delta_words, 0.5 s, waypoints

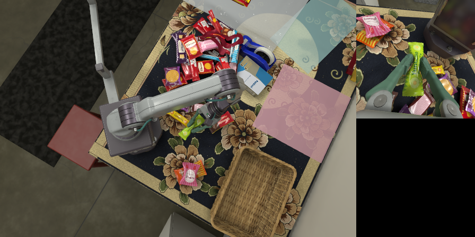R 63 903 95, -65 62 -45, -59 -4 80, 14. Camera 1007, 0 99 14, 100 0 0

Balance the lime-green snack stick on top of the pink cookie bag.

R left 10 up 9 near 142 tipnear 2 ccw 33 close 1
